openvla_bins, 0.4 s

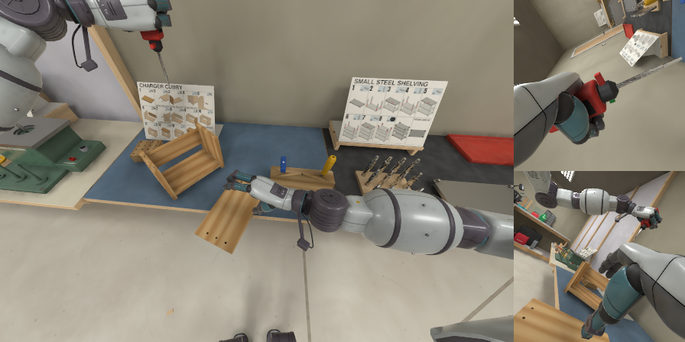R -46 82 544, -63 22 75, -64 -69 -33, 108, tips 21 -12 152, 30 117 154, 6 116 154. L -236 -410 446, 26 -67 69, -96 -12 25, 0, tips 13 -56 140, 27 -38 131, 8 -44 97. Base. Head -5 50. Camera 1429, 0 -64 -77

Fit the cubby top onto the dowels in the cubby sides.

133 134 129 138 113 141 164 128 138 128 128 117 128 128 117 128 128 128 128 128 128 128 0 128 128 128 128 128 128 128 128 128 128 128 128 128 128
